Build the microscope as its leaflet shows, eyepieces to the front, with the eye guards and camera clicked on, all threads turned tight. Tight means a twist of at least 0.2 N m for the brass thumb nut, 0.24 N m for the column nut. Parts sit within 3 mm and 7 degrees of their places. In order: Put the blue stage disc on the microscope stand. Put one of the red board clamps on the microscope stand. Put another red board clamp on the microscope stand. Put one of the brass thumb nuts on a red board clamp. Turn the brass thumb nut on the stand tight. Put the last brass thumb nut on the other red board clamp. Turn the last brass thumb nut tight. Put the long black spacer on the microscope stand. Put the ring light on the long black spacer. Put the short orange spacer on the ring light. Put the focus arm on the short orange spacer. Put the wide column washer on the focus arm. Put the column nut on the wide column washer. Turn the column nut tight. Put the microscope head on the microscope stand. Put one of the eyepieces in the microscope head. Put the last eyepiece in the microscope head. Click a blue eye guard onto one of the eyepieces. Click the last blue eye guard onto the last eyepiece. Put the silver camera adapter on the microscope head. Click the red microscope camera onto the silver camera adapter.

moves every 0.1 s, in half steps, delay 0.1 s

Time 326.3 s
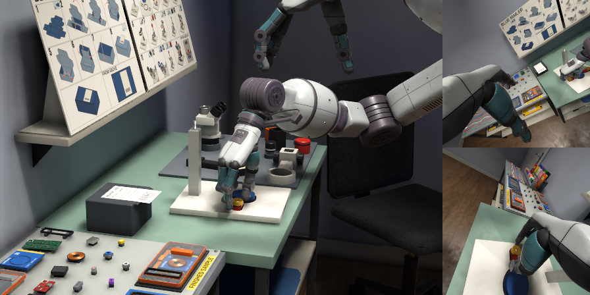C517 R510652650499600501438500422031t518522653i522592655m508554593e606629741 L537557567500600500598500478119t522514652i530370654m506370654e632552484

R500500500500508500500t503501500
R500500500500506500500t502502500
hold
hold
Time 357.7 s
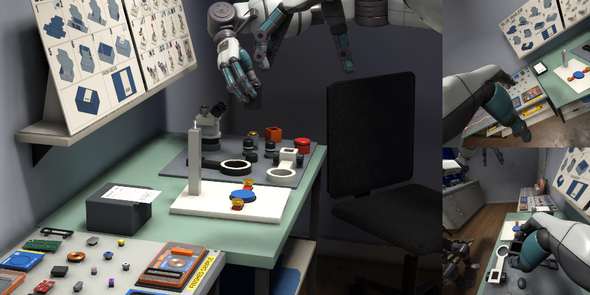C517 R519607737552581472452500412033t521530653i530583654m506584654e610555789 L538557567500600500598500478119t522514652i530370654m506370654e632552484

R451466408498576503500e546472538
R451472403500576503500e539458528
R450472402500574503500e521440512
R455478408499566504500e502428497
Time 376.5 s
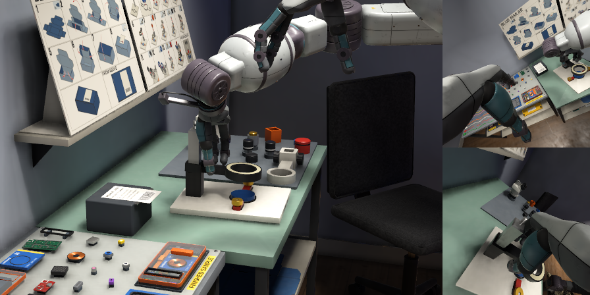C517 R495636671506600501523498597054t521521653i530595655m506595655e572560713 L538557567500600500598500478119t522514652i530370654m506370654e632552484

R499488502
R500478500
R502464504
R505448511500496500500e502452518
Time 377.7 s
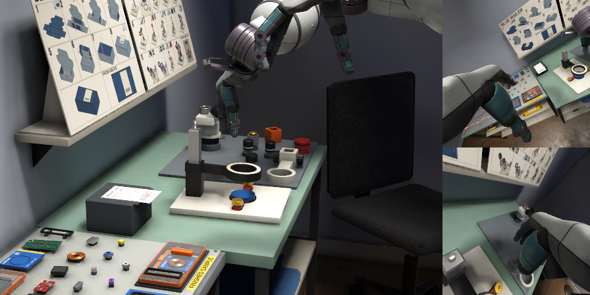C517 R506621702503600503473498596054t521521653i530595655m506595655e586539756 L537557567500600500598500478119t522514652i530370654m506370654e632552484

R545510619497428500500e621488651
R543514618497428500500e632502642
R542516616497428500500e643512633
R542518616497426500500e649518618
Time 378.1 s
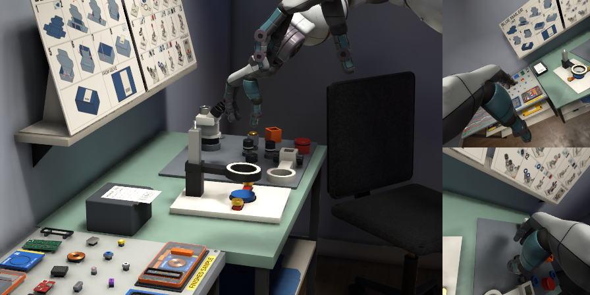C517 R515622726501600503429498570054t521521653i530595655m506595655e610536787 L538557567500600500598500478119t522514652i530370654m506370654e632552484

R541520618497428500500e651520602
R539520617494428501500e648522585
R535520612494434501500e631522565
R531518601496444502500e604518543
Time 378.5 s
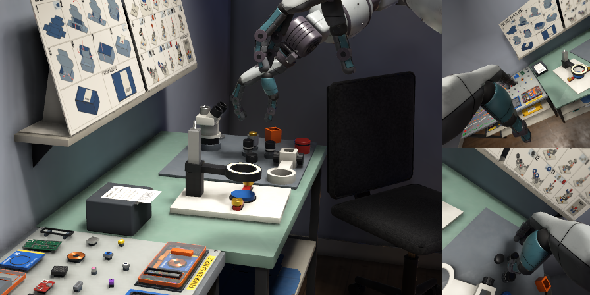C517 R524626750499600503403499525054t521521653i530595655m506595655e639540808 L538557567500600500598500478119t522514652i530370654m506370654e632552484

R529520590497452500500
R527520586498456499500
R525520585498458499500
R525520585497460500500
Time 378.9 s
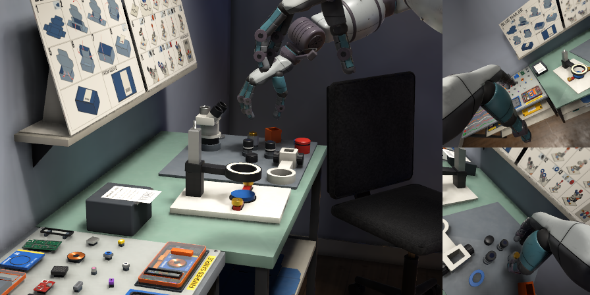C517 R530630769498600501401498488054t521521653i530595655m506595655e657543816 L538557567500600500598500478119t522514652i530370654m506370654e632552484

R527524586497462500500
R529528590498464499500
R528534584498470499500
R520538564
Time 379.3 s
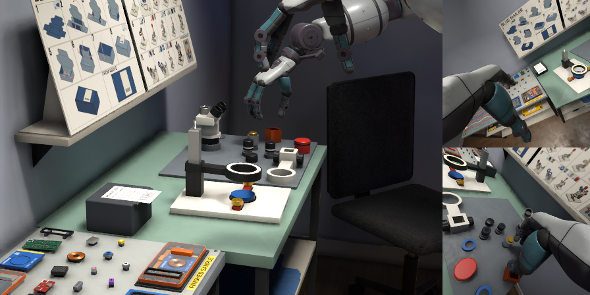C517 R536635786498600499408498462054t521521653i530595655m506595655e666549818 L538557567500600500598500478119t522514652i530370654m506370654e632552484

R514536539
R506520516
R502506504
hold
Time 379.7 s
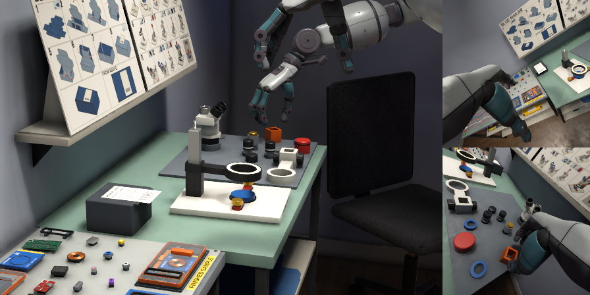C517 R539641796498600498410498456054t521521653i530595655m506595655e669553819 L537557567500600500598500478119t522514652i530370654m506370654e632552484

hold
R502514501501498498500
R503528502503496500500
R502538501
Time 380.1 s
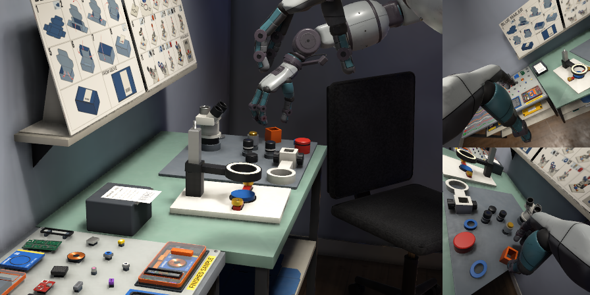C517 R539642796498600499411498455054t521521653i530595655m506595655e668553819 L538557567500600500598500478119t522514652i530370654m506370654e632552484

R500538500e487506498
R500534500
R501526498
R500514500
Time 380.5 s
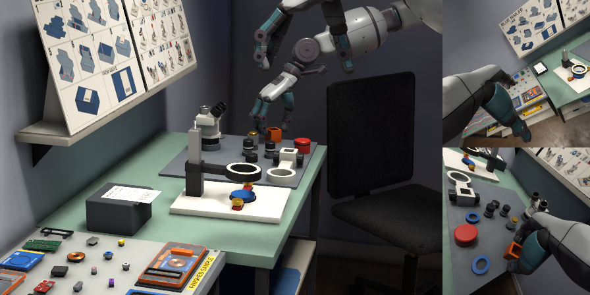C517 R540649796499600500411499454054t521521653i530595655m506595655e666555819 L538557567500600500598500478119t522514652i530370654m506370654e632552484

hold
R500500500
hold
Rt500503500i500498500m500498500
Rt500507500i500494500m500495500
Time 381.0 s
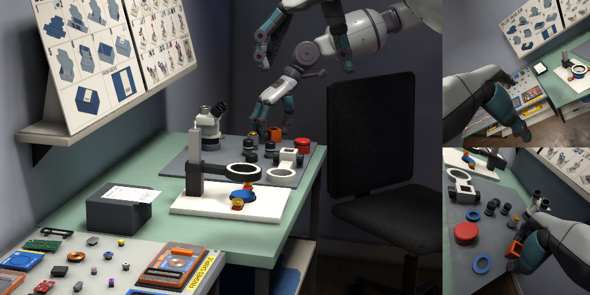C517 R539651796498600500411499454054t521521653i530595655m506595655e666556818 L538557567500600500598500478119t522514652i530370654m506370654e632552484

Rm500495500
Rt500505500i500494500m500495500
Rt500504500i500494500m500495500
Rt500504500i500494500m500495500
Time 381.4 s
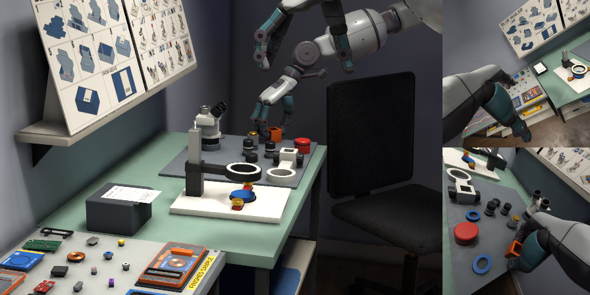C517 R540651796498600500411499454040t521528653i530588655m506589655e666556818 L538557567500600500598500478119t522514652i530370654m506370654e632552484

Rt500504500i500494500m500495500
Rt500499500i500499500m500495500
Rt500503499i500497499m500499499
Rt501511498i500493498m500498499
Rt502518496i500489497m500497498
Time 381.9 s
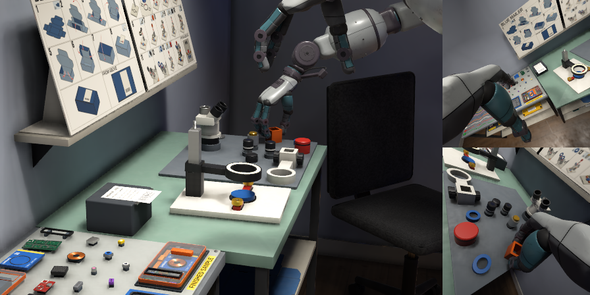C517 R540651796498600500411499454035t521528654i530584655m506584655e666556818 L538557567500600500598500478119t522514652i530370654m506370654e632552484

Rt502520495i500488497m500495498
Rm500494498
hold
Rt501518496i499487497
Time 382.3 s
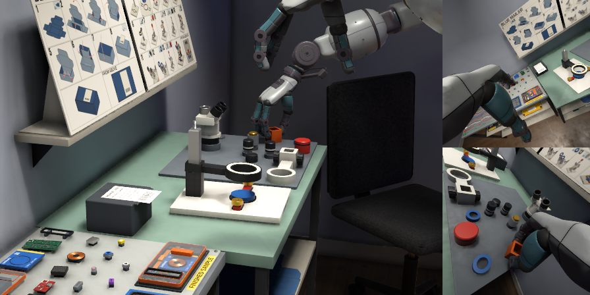C517 R540651796498600500411499454032t521531653i530583655m506585654e666556818 L538557567500600500598500478119t522514652i530370654m506370654e632552484

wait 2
R498484499
R496466495
R491448481500502500500
R484438464500506500500e496476499
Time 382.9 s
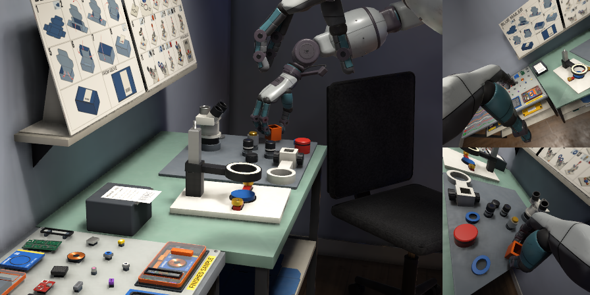C517 R539648795498600500411498454033t521531653i529583655m506584654e667555819 L537557567500600500598500478119t522514652i530370654m506370654e632552484

R473428441500510500500e484462496
R463424421500512500500
R454424403500516500500
R452430392498518499500e446456483 Le500502500
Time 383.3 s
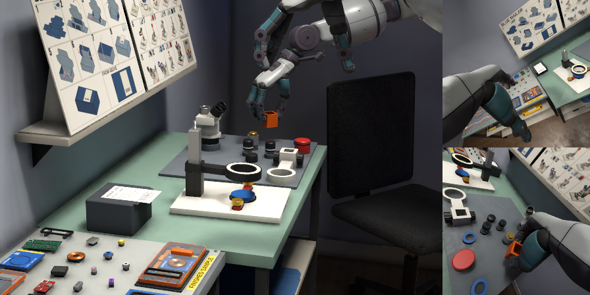C517 R534634785498600500409498460033t521531653i529583655m506584654e664548818 L538556567500600500598500478119t522514652i530370654m506370654e632552484

R449430387500520500500e438448477
R449434387500522500500e429450471
R447438385500524500500e420456464
R445440384500524500500e414456458
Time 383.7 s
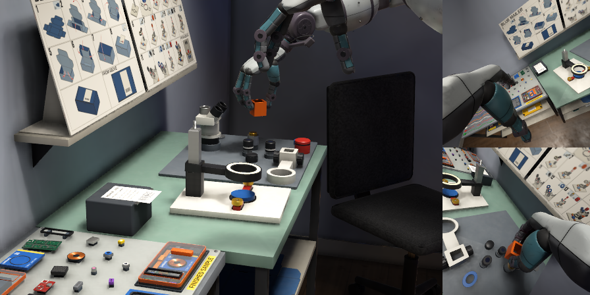C517 R524620762499600500404499473033t521531653i529583655m506584654e651539813 L538557567500600500598499478119t522514652i530370654m506370654e632552484

R445442381500524500500e410454450
R446446380500524500500e406456442
R446452380500524500500e405458434
R443448377500524503500e405456427
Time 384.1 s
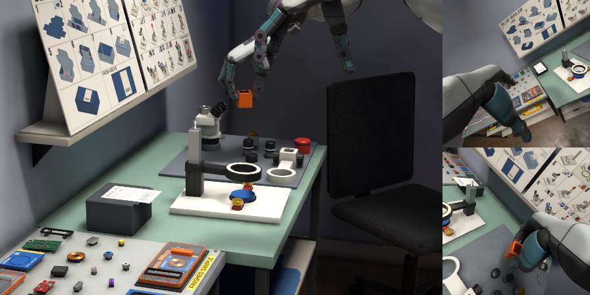C517 R513609738499600500401499489033t521531653i529583655m506584654e633530803 L538557567501600500598499478119t522514652i530370654m506370654e632552484

R443456377500524503500e405456417
R443456377500522500500e405458407
R444464376500522500500e406468401
R442464375502520501500e410472393
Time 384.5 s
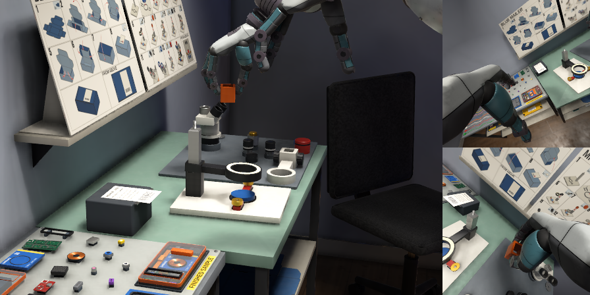C517 R502599713499600500400499506033t521531653i529583655m506584654e614521786 L538557567501600500598499478119t522514652i530370654m506370654e631552484

R444474376502518501500e415480389
R446480380500516500500e421486387
R451494391499514502500e433494395
R458508408500510503500e443504407
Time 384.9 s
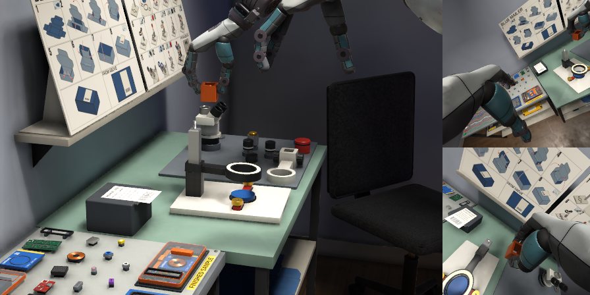C517 R490593688500600500402500519033t521531653i529583655m506584654e596517764 L537557567501600500598499479119t522514652i530370654m506370654e631552484

R470534436e460518436
R482552463e471528462
R493560485e483530486
R498550496e489524495
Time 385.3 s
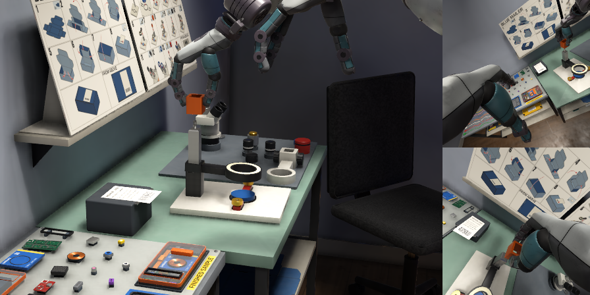C517 R483599673499600500403499524033t521531653i529583655m506584654e587520750 L538557567501600500598499478119t522514652i530370654m506370654e631552484

R500530500
hold
hold
R499498502500502500500
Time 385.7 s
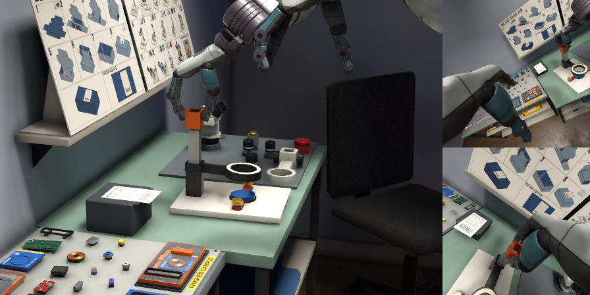C517 R483606673499600500403499524033t521531653i529583655m506584654e586523749 L537557567500600500598500478119t522514652i530370654m506370654e632552484

hold
hold
R502502501
R502504501497500500500
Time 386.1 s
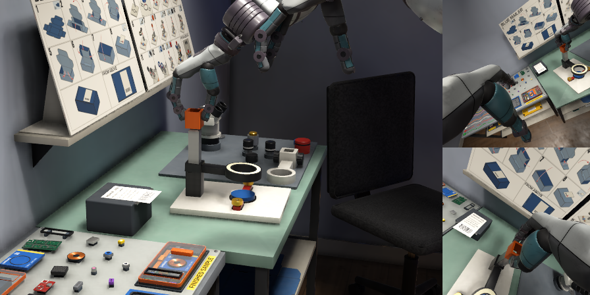C517 R483606673499600500403499525033t521531653i529583655m506584654e586523749 L537557567500600500598500478119t522514652i530370654m506370654e632552484

R502508501494498501500
R500512500
R500514500
R501512498
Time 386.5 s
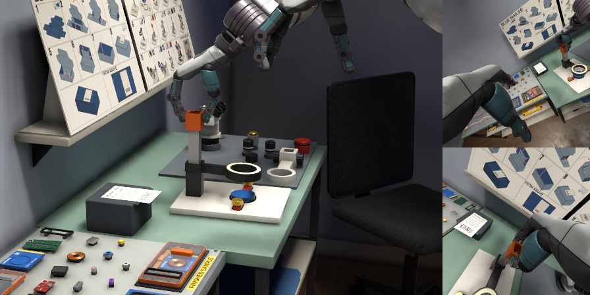C517 R483607673498600498403499524033t521531653i529583655m506584654e586525750 L538557567500600500598500478119t522514652i530370654m506370654e632552484

R501512498
R500500500
hold
hold
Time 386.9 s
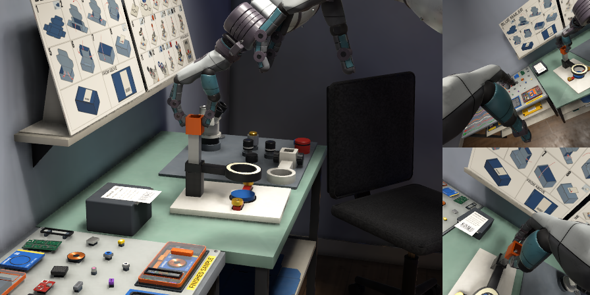C517 R483609673498600498403499524032t521531653i529583655m506584654e586526750 L538557567500600500598500478119t522514652i530370654m506370654e632552484

hold
hold
hold
R500492500
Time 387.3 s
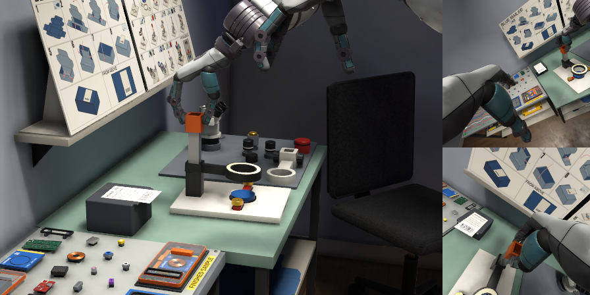C517 R483608673498600498403499524032t521530653i529583655m506584654e586525751 L538557567500600500598500478119t522514652i530370654m506370654e632552484

R500486500
hold
hold
R500500500
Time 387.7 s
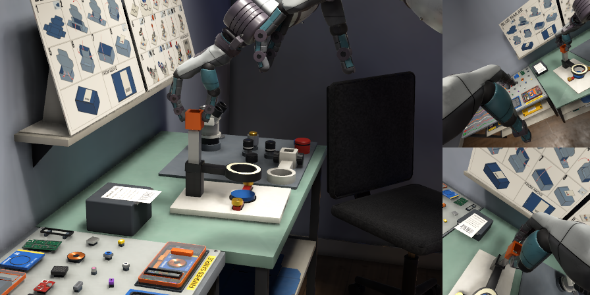C517 R483606673498600498403499524032t521530653i529583655m506584654e586525751 L538557567500600500598500478119t522514652i530370654m506370654e632552484

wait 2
R500502500498502499500
R498506499498502496500
R498510499
R498512499
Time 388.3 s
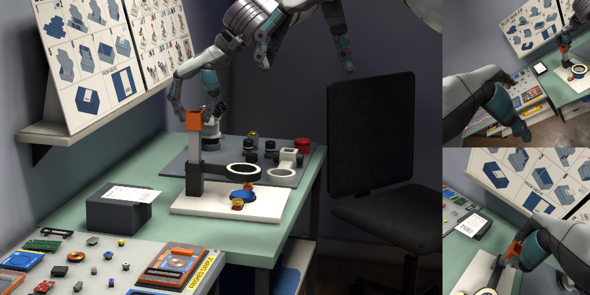C517 R483607673499600497403500525032t521530653i529583655m506584654e586525750 L538557567500600500598500478119t522514652i530370654m506370654e632552484

R500512500
R500512500
R500512500
R500508500
